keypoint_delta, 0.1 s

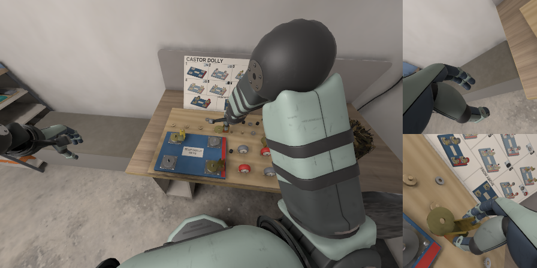R 123 501 440, 1 100 0, 13 0 99, 29, tips 13 18 105, 20 60 106, 5 60 105, -9 35 47. L -375 343 212, 0 100 0, 39 0 -92, 45, tips 12 -10 105, 19 -68 105, 5 -68 106, -8 -34 55. Base. Camera 594, 0 79 61, 100 0 0

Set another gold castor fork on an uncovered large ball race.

R486492462502500514498500485t503531489i498484496m500485494r500500501 L500500499501501497498500505t500501500i500500500m500499500r500500500 B500500500
